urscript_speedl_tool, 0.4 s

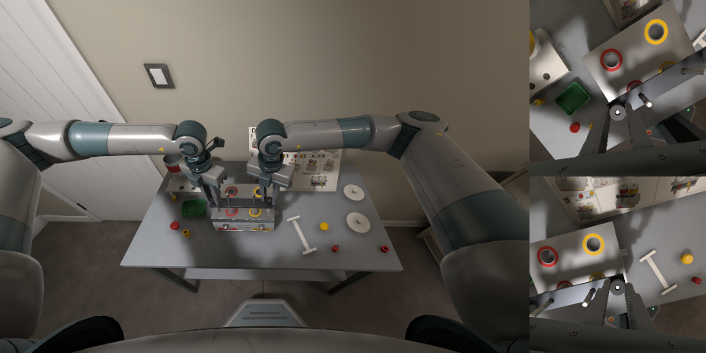R 16 516 347, 0 100 0, 92 0 -40, 29. L -180 522 350, 0 100 0, 92 0 -40, 29. Base. Head 0 49. Camera 703, 0 75 66, 100 0 0

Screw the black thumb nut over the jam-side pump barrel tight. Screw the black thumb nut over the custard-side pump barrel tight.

speedl(in_tool([0.000, 0.000, -0.002, 0.00, -0.01, 1.48]), a=5) # right
rq_move(176) # right
speedl(in_tool([-0.001, -0.002, 0.000, 0.02, 0.00, 1.45]), a=5) # left
rq_move(176) # left
set_base([0.000, 0.000, 0.000])
set_head([0.00, 0.00])
